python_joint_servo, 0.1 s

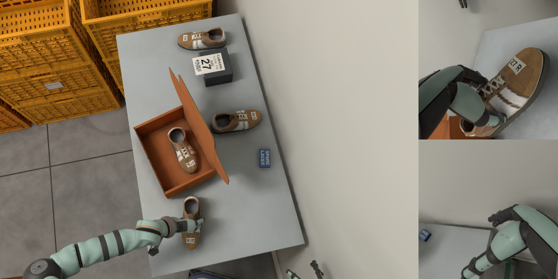R joints -19 15 -21 139 10 -78 138, 353 -171 146, 65 61 -46, 44 -79 -42, 81, tips 13 -10 103, 18 89 104, 3 90 105. L joints 31 66 -61 113 59 -27 -17, 406 200 62, 38 1 -93, -25 96 -9, 46, tips 13 -10 105, 18 -70 106, 3 -68 105. Torso joints 329. Base. Camera 323 105 1266, 30 9 -95, 27 -96 0
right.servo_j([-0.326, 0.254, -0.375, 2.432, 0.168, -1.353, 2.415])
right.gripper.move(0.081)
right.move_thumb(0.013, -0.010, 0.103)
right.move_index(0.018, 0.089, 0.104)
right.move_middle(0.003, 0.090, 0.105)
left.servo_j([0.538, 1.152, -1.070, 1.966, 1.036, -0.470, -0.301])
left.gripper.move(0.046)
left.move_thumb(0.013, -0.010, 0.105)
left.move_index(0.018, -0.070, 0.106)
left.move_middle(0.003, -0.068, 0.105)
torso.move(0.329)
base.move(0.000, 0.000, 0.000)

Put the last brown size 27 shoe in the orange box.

right.servo_j([-0.326, 0.255, -0.374, 2.431, 0.169, -1.352, 2.415])
left.servo_j([0.601, 1.194, -1.021, 2.072, 1.064, -0.637, -0.162])
left.gripper.move(0.030)
left.move_thumb(0.016, -0.042, 0.097)
left.move_index(0.017, -0.047, 0.101)
left.move_middle(0.003, -0.056, 0.102)
